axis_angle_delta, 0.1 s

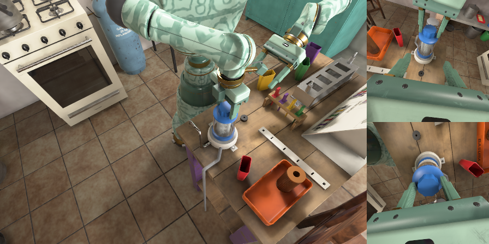R 511 32 179, 0 0 -100, 91 42 0, 56. L 433 154 215, 43 -70 -57, -86 -52 -1, 76. Base. Camera 877 -78 682, -55 -4 -83, 7 99 -10

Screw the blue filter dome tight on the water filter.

right position: 0.1 0.0 0.1; rotation: 0.00 0.00 1.00 28.1
left position: 0.0 0.0 0.0; rotation: -0.37 -0.91 -0.18 0.1
base: 0.0 0.0 0.0
